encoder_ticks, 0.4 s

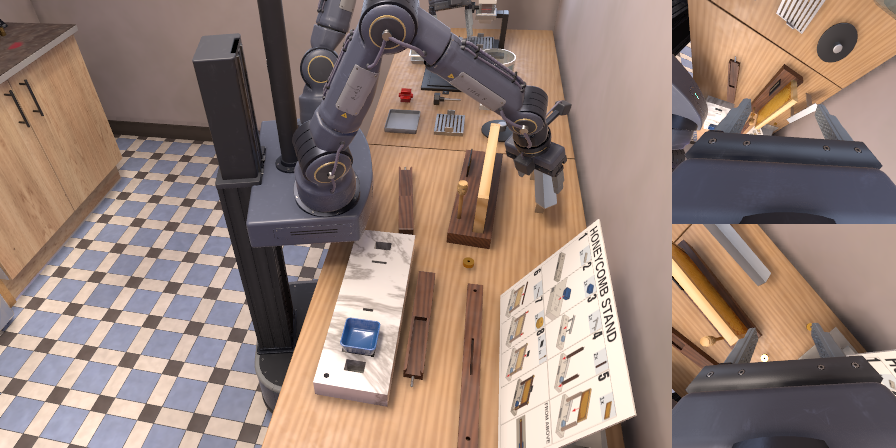R joints -14 24 -27 101 14 37 120, 527 -240 263, 35 24 -91, 61 -79 3, 78. L joints 1 20 -36 82 20 80 65, 451 371 340, 11 -44 -89, 97 23 0, 93. Torso joints 577. Base. Camera 106 -1154 981, -2 75 -66, 100 -3 -6
1889,2323,1746,3196,2213,2463,3409,78,2056,2278,1641,2981,2279,2961,2782,93,577,0,0,2048

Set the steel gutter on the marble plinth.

1889,2335,1754,3190,2216,2462,3403,78,2056,2279,1641,2980,2280,2961,2782,93,577,0,0,2048
